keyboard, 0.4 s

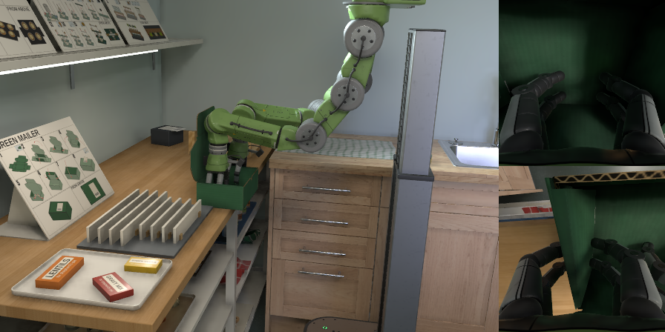R -44 566 1860, -14 99 4, -23 0 -97, 25, tips 18 -20 145, 18 21 144, -18 18 144, -18 -19 144. L -95 580 1720, -1 100 1, -19 1 -98, 51, tips 18 33 146, 18 -34 146, -18 -34 147, -18 33 146. Base. Camera 1477, 1 27 96, 100 -2 0

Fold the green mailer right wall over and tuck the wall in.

R> d1 f1 w4 x17 thumb 0 2 0 index 0 -7 -2 middle 0 -8 -3 ring 0 5 -2 L> z9 index 0 1 1 middle 0 1 0
